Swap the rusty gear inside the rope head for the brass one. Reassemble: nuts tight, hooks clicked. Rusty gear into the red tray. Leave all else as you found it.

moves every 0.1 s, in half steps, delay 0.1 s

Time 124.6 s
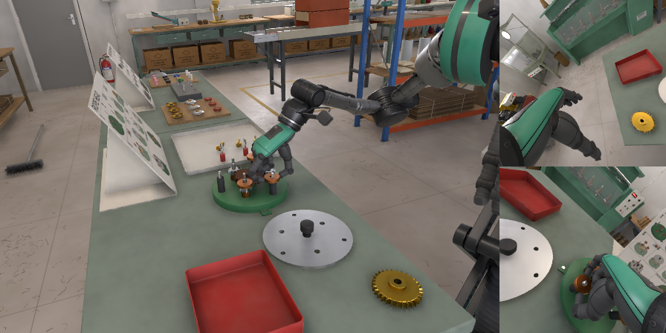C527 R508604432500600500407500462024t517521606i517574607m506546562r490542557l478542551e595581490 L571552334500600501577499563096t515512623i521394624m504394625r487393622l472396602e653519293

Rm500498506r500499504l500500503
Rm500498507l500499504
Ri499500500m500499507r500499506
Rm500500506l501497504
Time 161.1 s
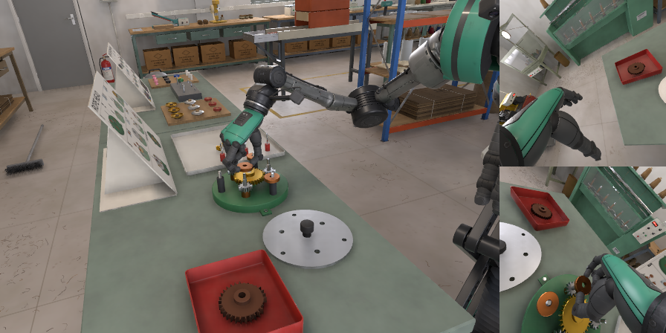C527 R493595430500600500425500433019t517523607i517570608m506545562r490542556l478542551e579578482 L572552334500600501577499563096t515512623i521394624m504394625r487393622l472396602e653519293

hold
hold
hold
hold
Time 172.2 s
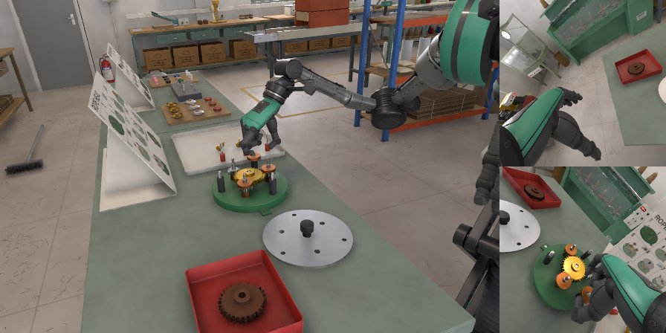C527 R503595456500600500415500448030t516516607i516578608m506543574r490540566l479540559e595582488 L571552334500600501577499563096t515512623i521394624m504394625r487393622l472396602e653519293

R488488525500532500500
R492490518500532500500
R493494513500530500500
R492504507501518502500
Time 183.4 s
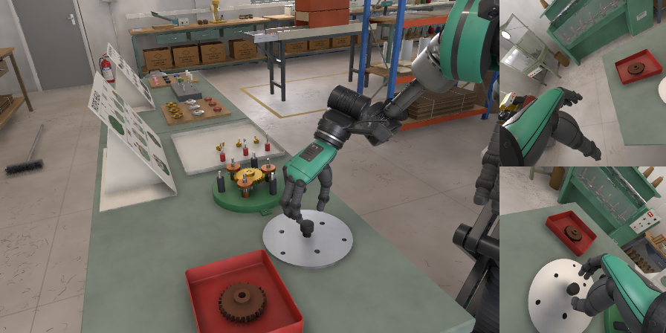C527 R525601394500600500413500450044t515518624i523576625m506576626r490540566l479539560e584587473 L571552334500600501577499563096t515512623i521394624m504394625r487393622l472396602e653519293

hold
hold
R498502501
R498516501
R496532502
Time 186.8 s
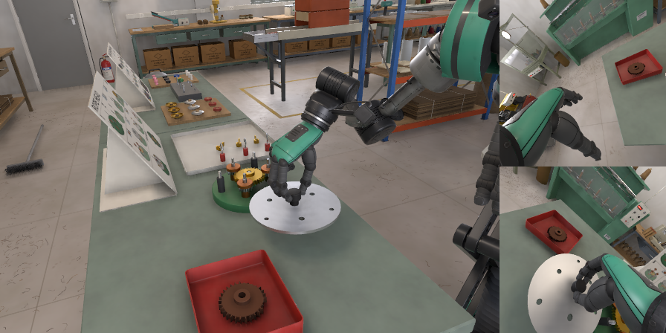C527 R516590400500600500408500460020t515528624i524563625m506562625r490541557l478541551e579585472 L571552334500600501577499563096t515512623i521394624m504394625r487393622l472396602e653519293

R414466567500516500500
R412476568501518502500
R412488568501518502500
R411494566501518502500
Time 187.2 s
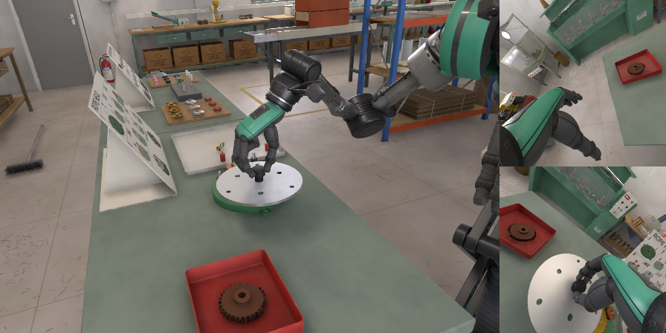C527 R498584414500600500404500471020t515528624i524563625m506562625r490543556l478542551e573581472 L571552334500600501577499563096t515512623i521394624m504394625r487393622l472396602e653519293

R420500562500518500500
R431504553499518503500
R452504537499518503500
R469502523501516502500
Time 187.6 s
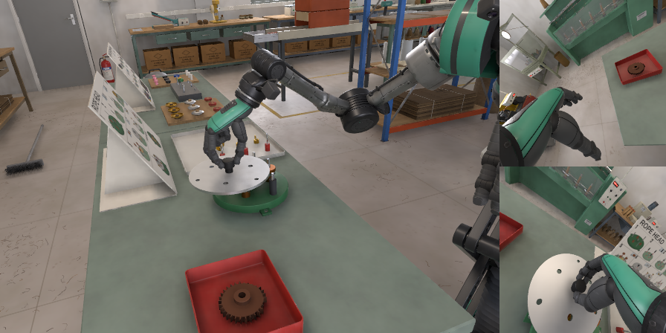C527 R483585425500600499401500483020t515528624i524563625m506562625r490543556l478542551e569577472 L571552334501600501577499563096t515512623i521394624m504394625r487393622l472396602e653519293

R488500511501510502500
R497498504
hold
hold
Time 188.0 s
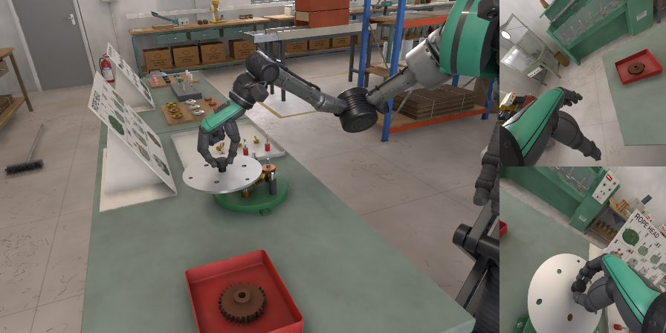C527 R480586428500600500401500489020t515528624i524563625m506562625r490543556l478542551e568576472 L571552334501600501577499563096t515512623i521394624m504394625r487393622l472396602e653519293

hold
R515496515500502500500t503522492
R531498531500504500500
R550498550
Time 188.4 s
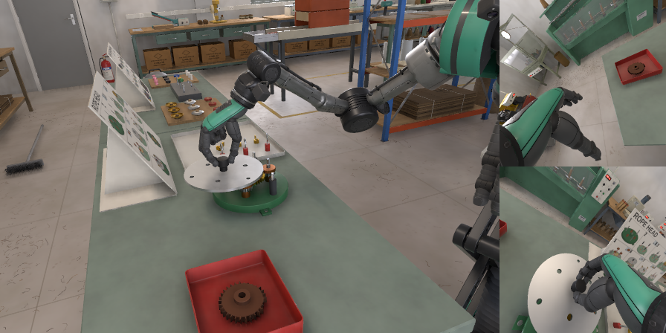C527 R482586430500600500400500490019t516528624i524563625m506562625r490543556l478542551e569576472 L571552334501600501577499563096t515512623i521394624m504394625r487393622l472396602e653519293

R559496559
R556498556e552514538
R544502544
R528504526
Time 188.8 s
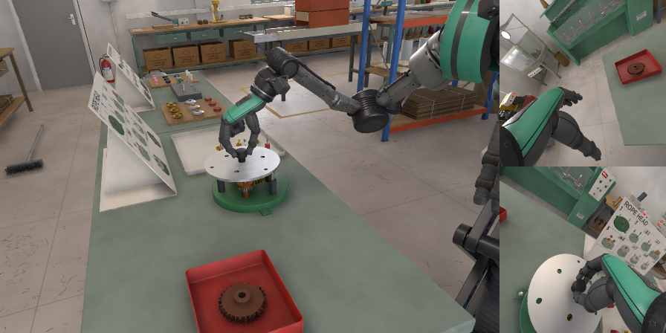C527 R492586441499600499400499491019t516528624i524563625m506562625r490543556l478542551e579580480 L571552334500600501577499563096t515512623i521394624m504394625r487393622l472396602e653519293

R513502511
R504500503
hold
hold
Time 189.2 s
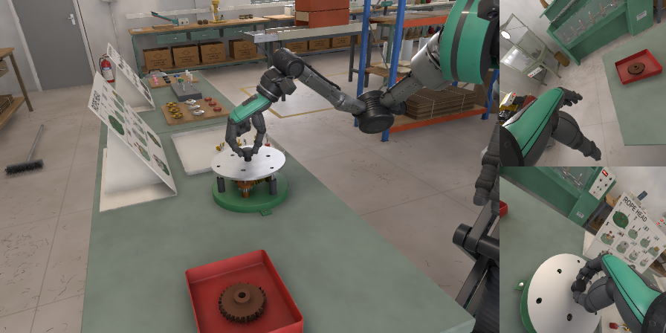C527 R495588443500600500400500491019t516528624i524563625m506562625r490543556l478542551e583582482 L571552334501600501577499563096t515512623i521394624m504394625r487393622l472396602e653519293

hold
hold
R502498499
R500500500
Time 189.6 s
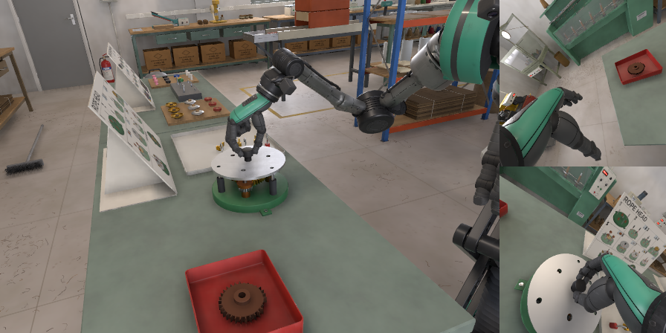C527 R495588443500600500400500491019t516528624i524563625m506562625r490543556l478542551e583582482 L571552334501600501577499563096t515512623i521394624m504394625r487393622l472396602e653519293

R501502502
R503502501
R502502499
R502500499
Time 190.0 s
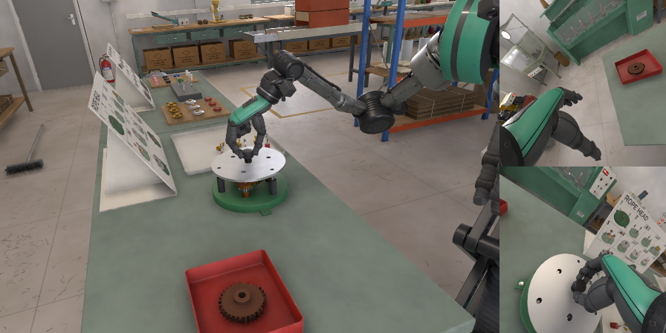C527 R495589443500600500400500491019t516528624i524563625m506562625r490543556l478542551e584582482 L571552334501600501577499563096t515512623i521394624m504394625r487393622l472396602e653519293

R500502500
R500506500
R502508499
R502508499
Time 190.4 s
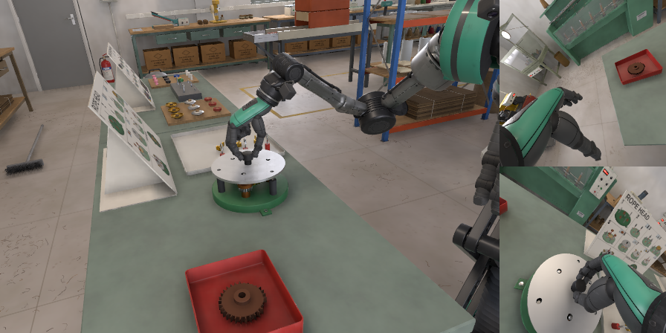C527 R495590443500600500400500491019t516528624i524563625m506562625r490543556l478542551e584582481 L571552334501600501577499563096t515512623i521394624m504394625r487393622l472396602e653519293

R502508499
R500508500
R501508502
R501510502t502517495i498491497m499492496
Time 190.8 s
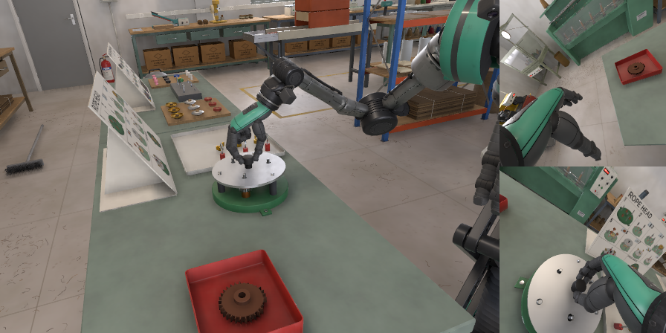C527 R495593443500600500400500491019t516528624i524563625m506562625r490543556l478542551e585583481 L571552334501600501577499563096t515512623i521394624m504394625r487393622l472396602e653519293

Rt501506499i499497499m500497499
R502500499t500499500i500501500m500501500
Rt500499500i500501500m500501500
Rt500499500i500502500m500502500
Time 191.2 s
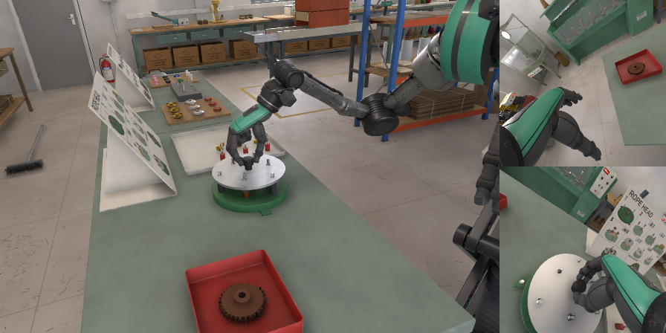C527 R495594443500600500400500491023t515527624i524565625m506564626r490543556l478542551e586584481 L572552334500600501577499563096t515512623i521394624m504394625r487393622l472396602e653519293

Rt500498500i500502500m500502500
Rt500495500i500506500m500507500r500499501l500499501
R500500500t500492500i500508500m500510500r500497503
Rt500495500m500507500r500498506l500499504
Rr500499504l501499503
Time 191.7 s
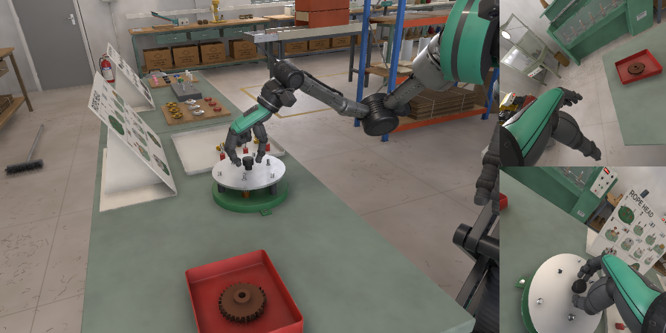C527 R495594443500600500400500491039t515520624i524573625m506574626r490540559l478541552e586584481 L571552334500600501577499563096t515512623i521394624m504394625r487393622l472396602e653519293

Rr500500503l501499506
Rr500500502
Rr500500502l500499504
Rr500500502l500500502
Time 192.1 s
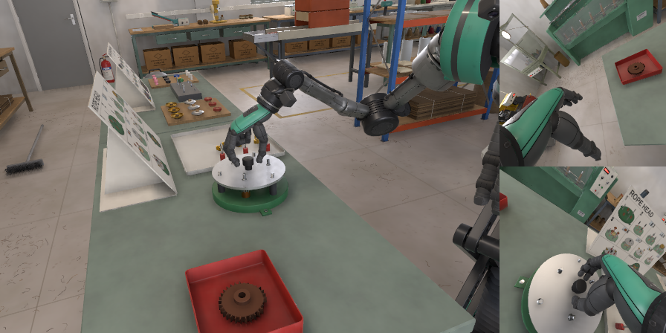C527 R495594443500600500400500491040t515519624i524574625m506574626r490540564l478539559e586584481 L571552334500600501577499563096t515512623i521394624m504394625r487393622l472396602e653519293

Rr500500502
R500496500t500498500i500502500m500502500r500500502
R500480500r500500502
R501464506t500503500i500496500m500496500
R504456532500502500500t500505501
R507460564500504500500i500494500m500494500
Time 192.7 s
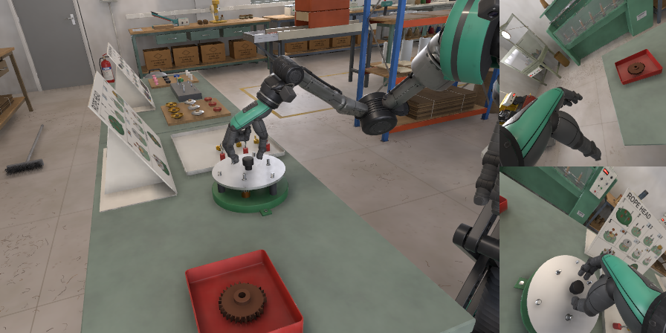C527 R495589444500600500400500491038t515520624i524573626m506573626r490540566l478539559e585582482 L571552334500600501577499563096t515512623i521394624m504394625r487393622l472396602e653519293

R511476592500506500500t500504500i500496500
R512494607t500506499i499496500m500496499
R512506614502504499500t500502500i500499500m500499500
R510512615
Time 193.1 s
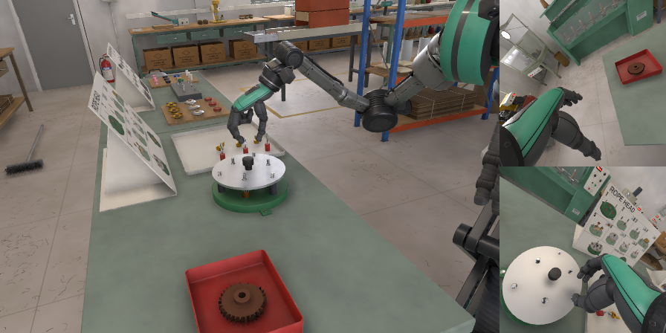C527 R497585460500600499400500494028t515525624i524568626m506568625r490540566l478539559e589582485 L572552334500600501577499563096t515512623i521394624m504394625r487393622l472396602e653519293

R512516614t500499500m500501500
R512518614500504500500
R512522614
R511524612500504500500
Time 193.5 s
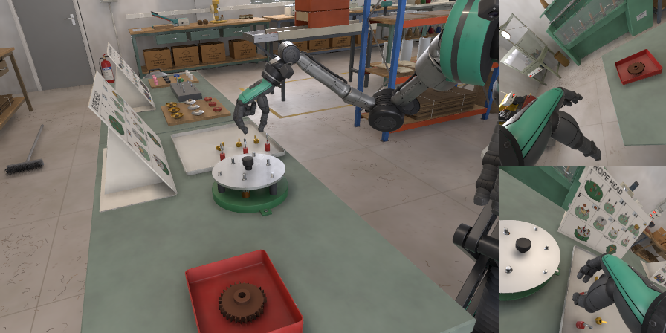C527 R499588483500600500400500496028t515525624i524568626m506568625r490540566l478539559e595583488 L571552334500600501577499563096t515512623i521394624m504394625r487393622l472396602e653519293

R511528612503504501500
R509530609503504501500
R509536597502504499500
R506538579500504500500
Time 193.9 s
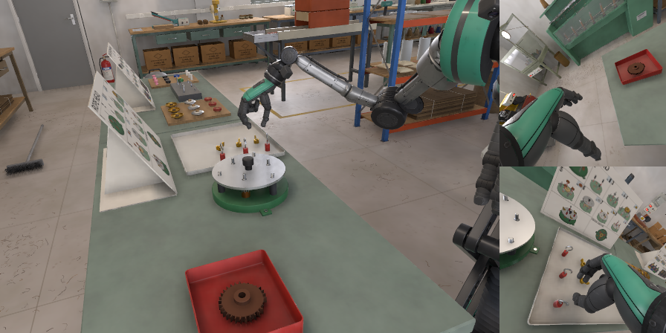C527 R501595509500600499400500499028t515525624i524568626m506568625r490540566l478539559e598582491 L571552334500600501577499563096t515512623i521394624m504394625r487393622l472396602e653519293

R502536549
R496528522503502501500
R493518508
R496512505
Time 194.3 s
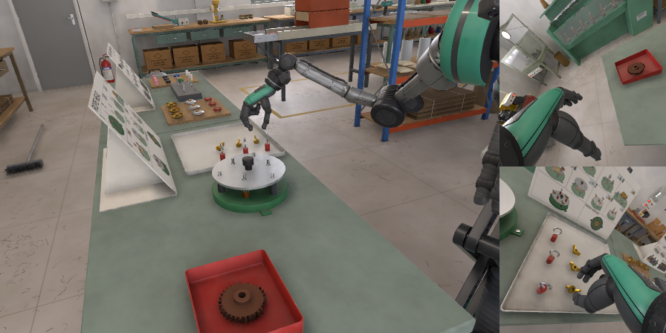C527 R501602518500600500400500500028t515525624i524568626m506568625r490540566l478539559e599581491 L571552334500600501577499563096t515512623i521394624m504394625r487393622l472396602e653519293

R496506502
hold
hold
hold
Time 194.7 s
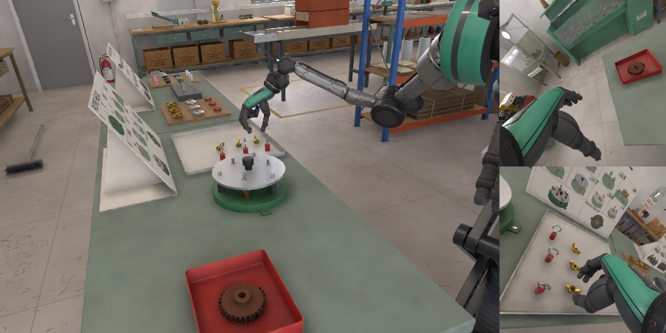C527 R501603518500600500400500501028t515525624i524568626m506568625r490540566l478539559e598581491 L571552334500600501577499563096t515512623i521394624m504394625r487393622l472396602e653519293

R500504500500490500500
R501508502500480500500
R501512502500476500500
R502514499500478500500
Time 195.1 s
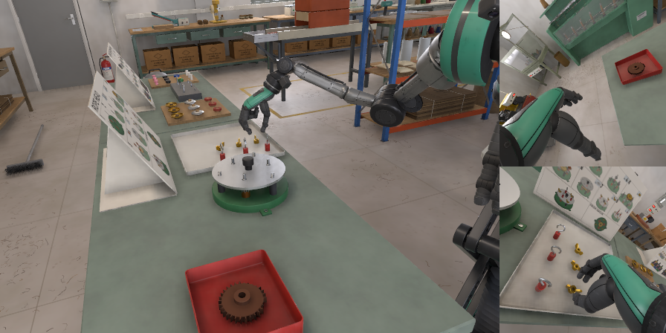C527 R501605519500600500401500490028t515525624i524568626m506568625r490540566l478539559e598580491 L571552334500600501577499563096t515512623i521394624m504394625r487393622l472396602e653519293

R502522499500486500500
R500528500
R500528500
R500522500
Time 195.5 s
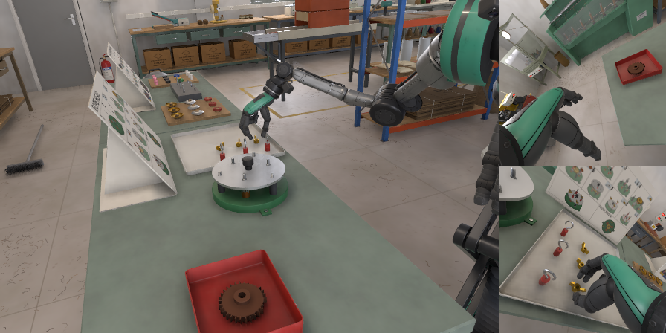C527 R501610518500600500401500483028t515525624i524568626m506568625r490540566l478539559e598581491 L571552334500600501577499563096t515512623i521394624m504394625r487393622l472396602e653519293

R501516502
R500512500
R500508500
hold
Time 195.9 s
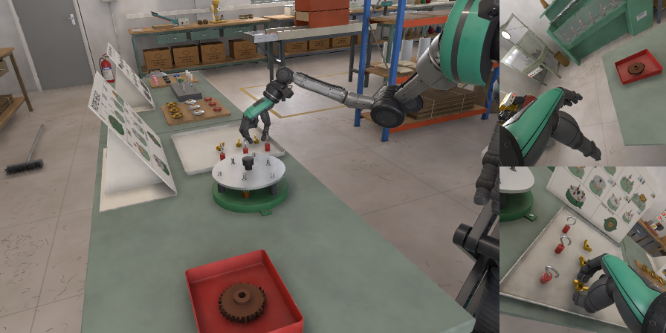C527 R501613519500600500401500484028t515525624i524568626m506568625r490540566l478539559e598582490 L571552334500600501577499563096t515512623i521394624m504394625r487393622l472396602e653519293

R500502500
Rt500503500i500497500m500498500
Rt500508500i500491500m500492500
Rt500505500i500496500m500497500
Rt500506499i499497499m500498499r500500499
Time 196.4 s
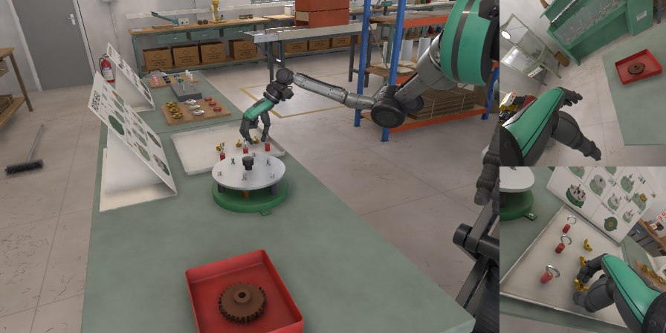C527 R501613519500600500401500484023t515527624i524565626m506566625r490540566l478539559e598582490 L572552334500600501577499563096t515512623i521394624m504394625r487393622l472396602e653519293

Rt501511497i499495498m500496498r500500497l500500497
Rt501515496i499493498m500493498l501500497
Rr500500497
Rr500500497l501501498
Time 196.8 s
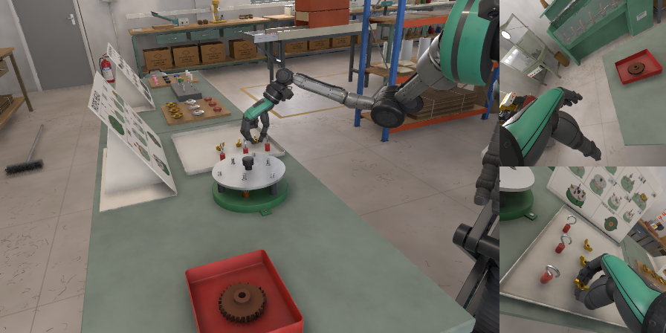C527 R501613519500600500401500484010t516535623i524560625m506562624r490540563l479539557e598582490 L571552334500600501577499563096t515512623i521394624m504394625r487393622l472396602e653519293

Ri499495499m500494498l501500498
Ri499494499r500500497l500500498
Rm500493498r500500497l500500498
hold
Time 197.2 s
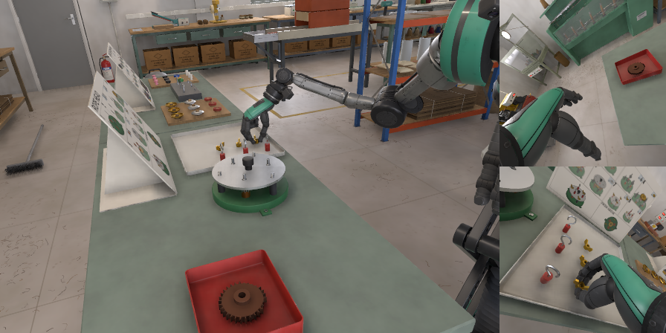C527 R501613519500600500401500484010t516535623i524559625m506561625r490540560l479540555e598582490 L572552334500600501577499563096t515512623i521394624m504394625r487393622l472396602e653519293

Rt501511497i499495498r500501498l500501498
R502498499
R502488499
R501474497r499501499l500501499
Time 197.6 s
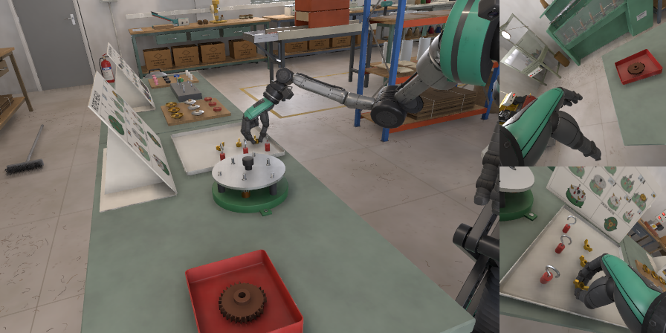C527 R501613518500600500401500484010t516535624i524559625m507561625r490541558l479541552e598582490 L571552334500600501577499563096t515512623i521394624m504394625r487393622l472396602e653519293

R501454488500498500500
R503440476
R506432451t501511496r500501499
R507432425500498500500
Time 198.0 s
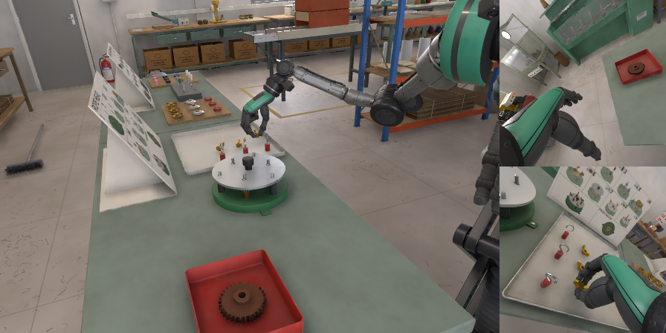C527 R501605516500600500401500483010t516535624i524559625m507561625r490541557l478542551e598581491 L571552334500600501577499563096t515512623i521394624m504394625r487393622l472396602e653519293

R510442406
R510454397497498499500
R512468391
R511476390
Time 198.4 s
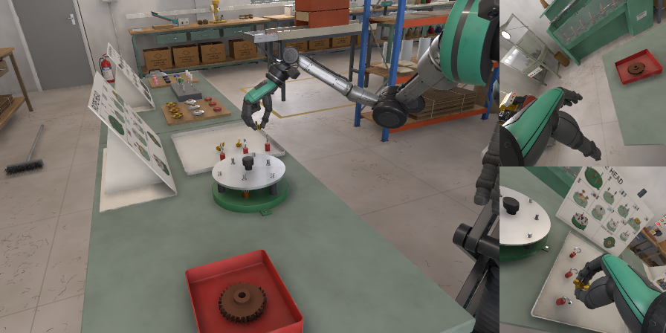C527 R503593499499600501402500482010t516535624i524559625m507561625r490542556l478542551e599582490 L572552334500600501577499563096t515512623i521394624m504394625r487393622l472396602e653519293

R512482389499498498500
R512486387
R512490387
R511492390498498501500
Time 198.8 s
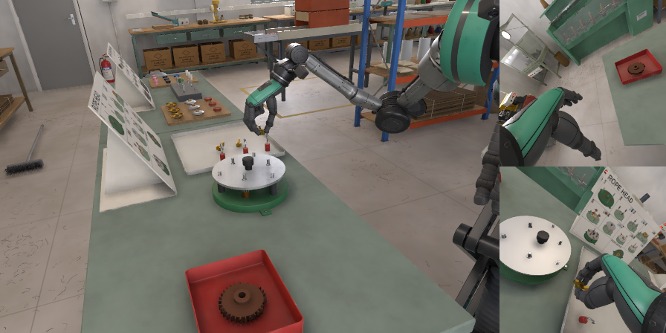C527 R506589473500600501402500481010t516535624i524559625m507561625r490542556l478542551e599585486 L571552334500600501577499563096t515512623i521394624m504394625r487393622l472396602e653519293

R512494389
R512496389
R512498387499498498500
R511498390e467496489
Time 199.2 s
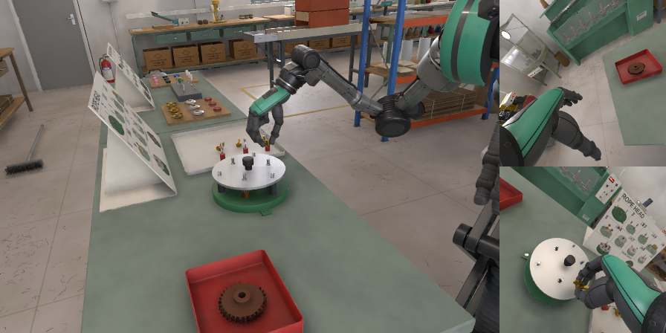C527 R508588453500600500402500481010t516535624i524559625m507561625r490542556l478542551e597586484 L571552334500600501577499563096t515512623i521394624m504394625r487393622l472396602e653519293

R509494399500496500500
R509494416
R501502452
R495514487
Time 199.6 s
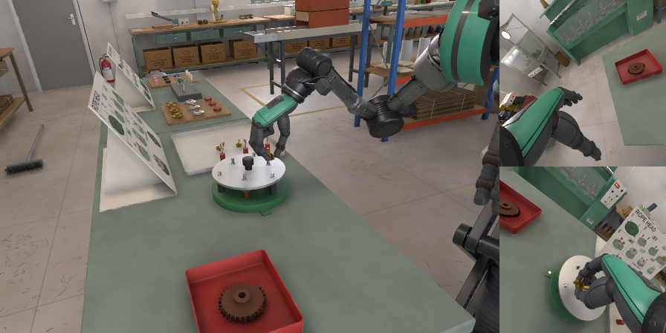C527 R509587433500600501402500479010t516535624i524559625m507561625r490542556l478542551e589585481 L571552334500600501577499563096t515512623i521394624m504394625r487393622l472396602e653519293

R493514504497500499500
R496510505
hold
hold
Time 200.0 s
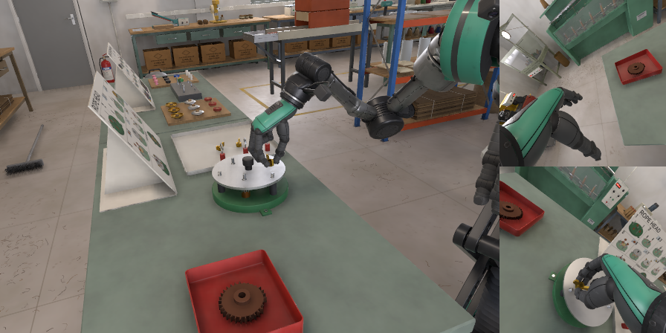C527 R508590431500600500402500479010t516535624i524559625m507561625r490542556l478542551e589586480 L571552334500600501577499563096t515512623i521394624m504394625r487393622l472396602e653519293

hold
R501502502
R503506501501500502500
R504508498
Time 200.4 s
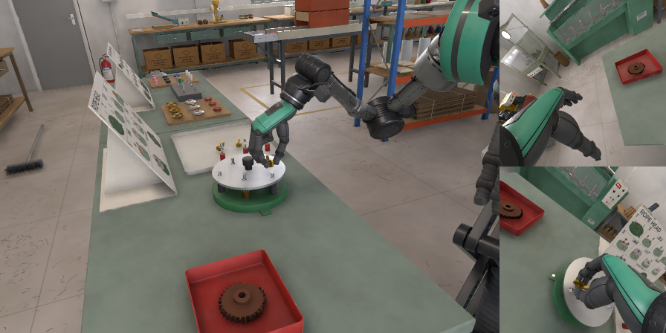C527 R508590431500600500402500479010t516535624i524559625m507561625r490542556l478542551e590586480 L571552334500600501577499563096t515512623i521394624m504394625r487393622l472396602e653519293

R505510497
R504510498501500502500m499493497r500501499
R504512500
R504510500499500503500
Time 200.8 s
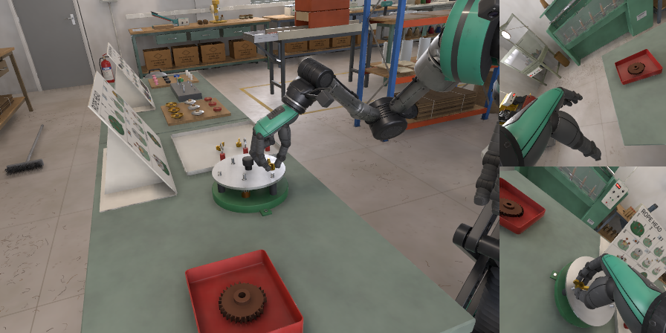C527 R509592431499600501402499479010t516535624i524559625m506561625r490543556l478542551e591587481 L571552334500600501577499563096t515512623i521394624m504394625r487393622l472396602e653519293

R504510498
R502506499
R500506500
R500506500
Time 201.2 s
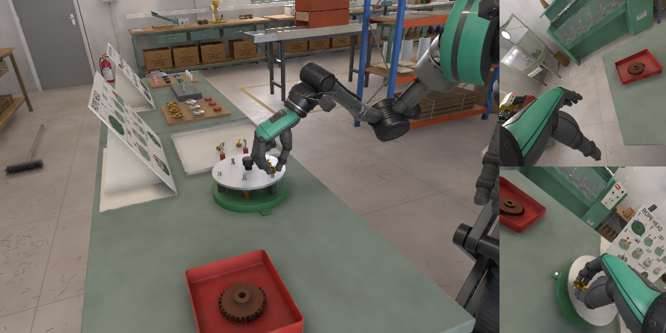C527 R510594431498600500402498479010t516535624i524559625m506561625r490543556l478542551e594587481 L572552334500600501577499563096t515512623i521394624m504394625r487393622l472396602e653519293

R500506500
R500504500
R500504500
R500506500t500508498i499497499m500495498
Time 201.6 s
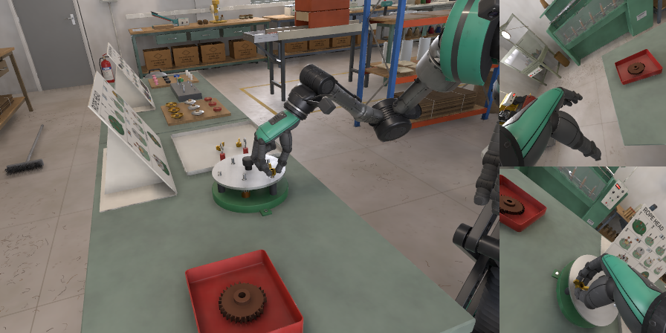C527 R510595431498600500402498479010t516535624i524559625m506560625r490543556l478542551e594588481 L572552334500600501577499563096t515512623i521394624m504394625r487393622l472396602e653519293

Rt500503499i500499499m500498499
Rt500499500i500501500m500501500
Rt500499500i500501500m500502500
Rt500499500i500502500m500503500
Rt500498500i500502500m500503500
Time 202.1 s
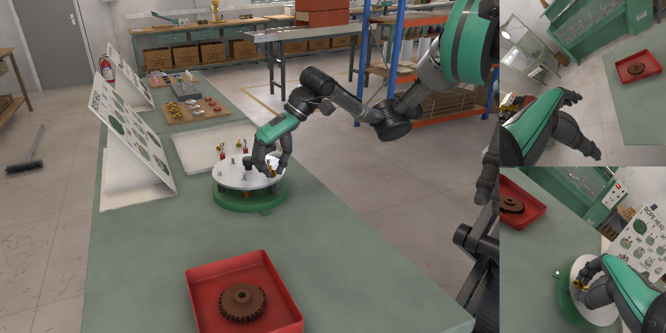C527 R510596430498600500402498479013t516533624i524560625m506561625r490543556l478542551e595588481 L572552334500600501577499563096t515512623i521394624m504394625r487393622l472396602e653519293

Rt500495500i500506500m500505500r500499501l500499501
Rt500494500r500499502l500500503
Ri500504500r500498506l500499504
Rt499497500i500502500r500499504
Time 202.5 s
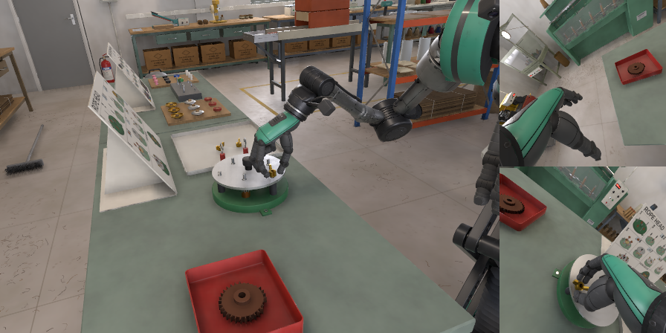C527 R509596431498600500402498479022t516529624i524565625m506566625r490542557l478541552e595588481 L571552334500600501577499563096t515512623i521394624m504394625r487393622l472396602e653519293

Rl501498504
Rr500498503
Rm500501500r500498503l501499503
Rr500499503
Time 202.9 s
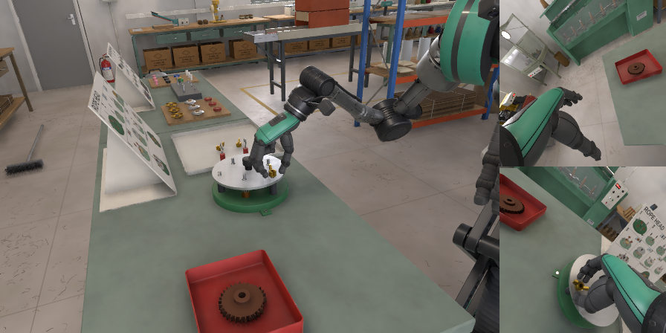C527 R510596431498600500402498479026t515526624i524567625m506567625r490540562l479539558e595588481 L571552334500600501577499563096t515512623i521394624m504394625r487393622l472396602e653519293

Rl500500502
R500498500501500502500t500496500i500504500m500504500r500501501
R498494496497500511500t500495500i500505500m500505500r500501501
R495490491494500522500t500497500m500503500r500501501
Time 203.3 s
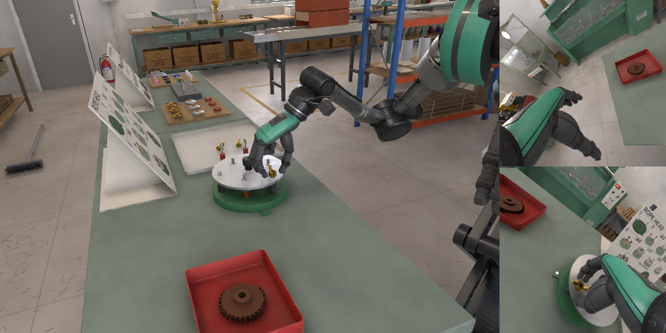C527 R509596430495600500402495479033t515523624i524571625m506571625r490540565l478539560e596588481 L571552334500600501577499563096t515512623i521394624m504394625r487393622l472396602e653519293

R493488483492500532500t500495500i500506500m500505500
R492488477493500533500t500497500i500503500m500503500r500500501
R480490472495500523500t500493500i500506500m500506500
R467492472
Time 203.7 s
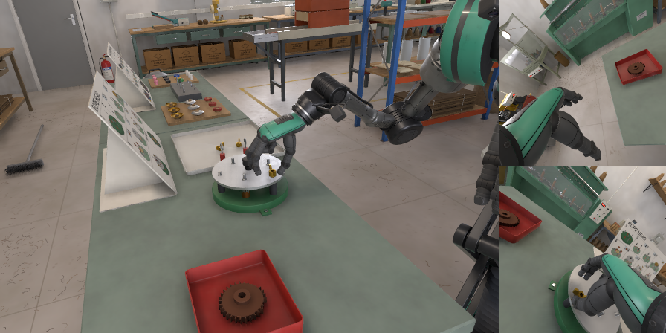C527 R507594427477597495405476479041t515519624i524575625m506575625r490540566l478539560e602590480 L572552334500600501577499563096t515512623i521394624m504394625r487393622l472396602e653519293

R455494484
R453498501
R461500521t501504500
R474500537
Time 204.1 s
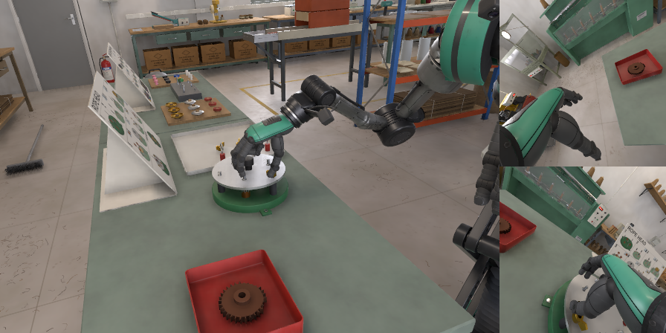C527 R497593425475597495406474479053t516511624i524579625m506579625r490540566l478539560e595590477 L571552334500600501577499563096t515512623i521394624m504394625r487393622l472396602e653519293

R493500545t499505500
R509500545
R527500538t496502500
R540502524
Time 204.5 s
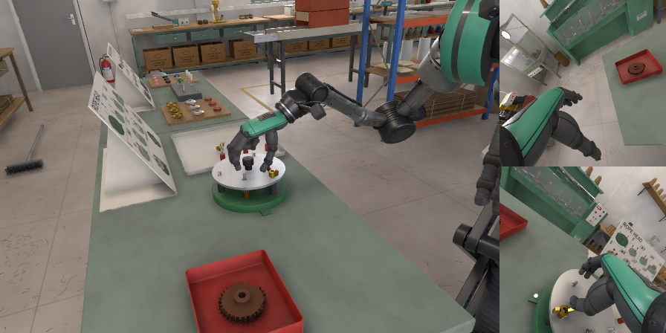C527 R497593433474597495406474480045t518519624i524579625m506579625r490540566l478539560e597589480 L571552334500600501577499563096t515512623i521394624m504394625r487393622l472396602e653519293

R547502502t496496501
R543502483t497494501
R532502467t499493501
R516500457t501494500
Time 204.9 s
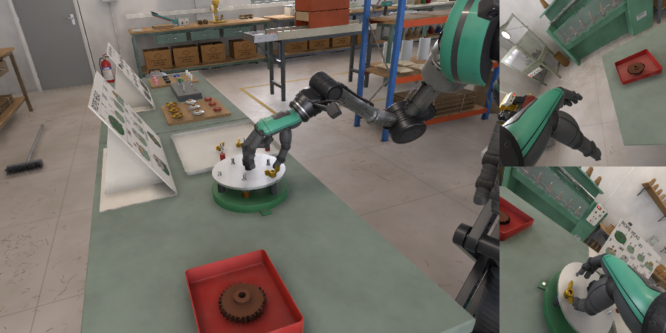C527 R506593431475597495406474480048t511516625i524579625m506579625r490540566l478539560e605591481 L572552334500600501577499563096t515512623i521394624m504394625r487393622l472396602e653519293

R494500455t503496500
R476500461t504498500
R463500474t505500500
R457498492t505503500
